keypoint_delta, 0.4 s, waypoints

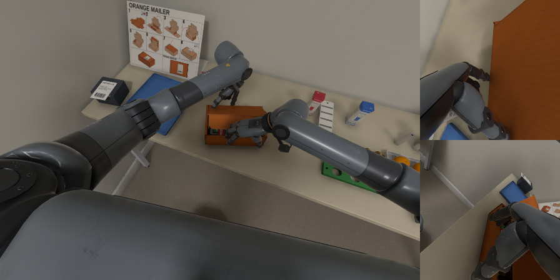R 128 578 320, 2 100 5, -97 1 24, 96, tips 16 -13 122, 29 105 124, 6 107 124, -18 106 121. L 55 572 505, -43 86 -28, -66 -51 -55, 69, tips 17 11 122, 29 -106 124, 6 -44 75, -13 -40 66. Base. Camera 671, 0 87 50, 100 0 0

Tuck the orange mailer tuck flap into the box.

R505500505500499504498500497t500500501i500501500m500500500r500501500 L487501496526520500516501509t503497501i500500500m500500499r500500500 B500500500
